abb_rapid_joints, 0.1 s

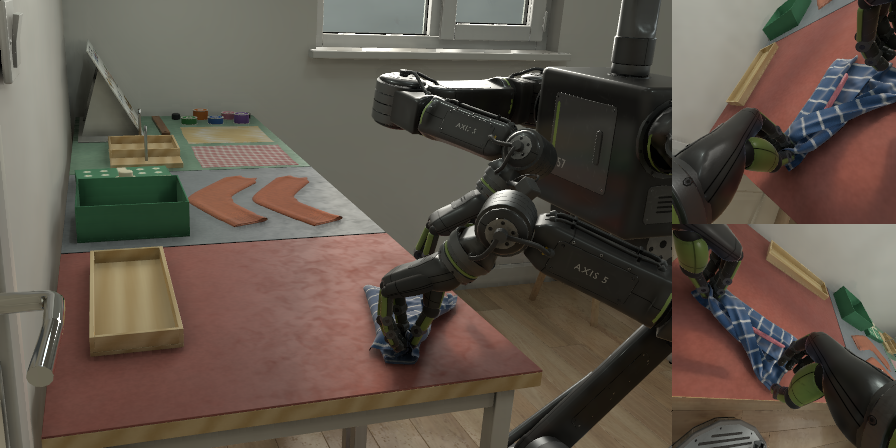R joints 92 -4 -97 110 63 -108 131, 361 75 49, 0 -1 -100, 94 -35 0, 30, tips 15 24 124, 21 69 126, 4 69 125, -12 70 122, -28 72 109. L joints 40 52 -34 108 72 -68 -7, 492 216 29, 4 -6 -100, -71 70 -7, 0, tips 16 -38 125, 22 -51 126, 4 -48 126, -12 -47 122, -28 -49 109. Torso joints 305. Base. Camera 874 1030 476, -31 -90 -31, -95 31 4
T_ROB_R: MoveAbsJ [92.2,-4.0,-96.9,109.7,62.8,-108.4,131.4], vmax, fine, tool0;
T_ROB_R: g_MoveTo 30.0;
T_ROB_R: Set_thumb [15.1,24.2,124.2];
T_ROB_R: Set_index [21.1,69.0,125.6];
T_ROB_R: Set_middle [4.1,69.4,124.9];
T_ROB_R: Set_ring [-12.4,69.7,122.0];
T_ROB_R: Set_little [-27.9,71.6,108.9];
T_ROB_L: MoveAbsJ [40.4,52.4,-34.4,107.8,71.7,-68.2,-7.1], vmax, fine, tool0;
T_ROB_L: g_MoveTo 0.0;
T_ROB_L: Set_thumb [15.8,-38.4,125.4];
T_ROB_L: Set_index [22.1,-51.4,125.9];
T_ROB_L: Set_middle [4.4,-47.7,126.0];
T_ROB_L: Set_ring [-12.3,-47.1,122.0];
T_ROB_L: Set_little [-28.0,-48.6,109.5];
Set_torso [305.0];
Set_base [0.0,0.0,0.0];

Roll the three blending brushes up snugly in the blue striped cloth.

T_ROB_R: MoveAbsJ [90.9,-4.7,-98.3,108.7,61.2,-107.5,131.6], vmax, fine, tool0;
T_ROB_R: g_MoveTo 30.6;
T_ROB_R: Set_thumb [15.0,24.4,124.1];
T_ROB_R: Set_index [21.1,69.5,125.6];
T_ROB_R: Set_middle [4.1,70.4,124.9];
T_ROB_R: Set_ring [-12.3,70.2,122.0];
T_ROB_R: Set_little [-27.9,72.2,108.9];
T_ROB_L: Set_thumb [16.3,-56.1,118.9];
T_ROB_L: Set_index [20.5,-41.7,122.0];
T_ROB_L: Set_middle [4.7,-42.5,123.2];
T_ROB_L: Set_ring [-12.3,-47.0,122.0];
Set_base [-0.1,0.2,0.0];
